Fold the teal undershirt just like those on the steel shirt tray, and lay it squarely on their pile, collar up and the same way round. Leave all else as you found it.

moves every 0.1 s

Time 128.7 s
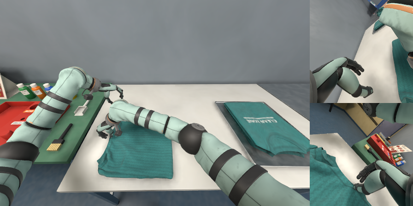C541 R439618322500600500400500500013t512527605i518552605m503552605e529575293 L447590358511599509424514436044t513489604i518432606m503433605e396581281 E500530

R510471496t500497500i500503500m500503500
R516470496
R523472497t500496500i500504500m500504500
R527476498t500498500i500502500m500502500
R526482500t500495500i500505500m500505500
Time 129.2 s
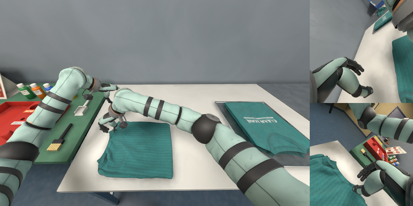C541 R449604321500600501400500500022t512522605i518556605m503557605e540570298 L447590358511599509424514436044t513489604i518432606m503433605e396581281 E500530

R523488501
R514494500
R505497499
hold
hold
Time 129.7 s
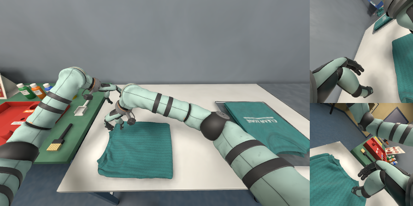C541 R455601321500600500400500500029t512519605i518560605m503561605e546569299 L447590358511599509424514436044t513489604i518432606m503433605e396581281 E500530

R508498503500502501500t501499500 L501498498500498500500t500501500m500499500
R516497507500505502500t501498500i500502500m500502500 L502498498500496500500i500499500m500498500
R523497510500507502500 L503499499501494500500t500501500
R529497513501509502500t500498500i500502500m500502500 L504499499502493499500t500502500i500498500
R534496516501511503500t500497500i500502500m500502500 L505499498501491499500
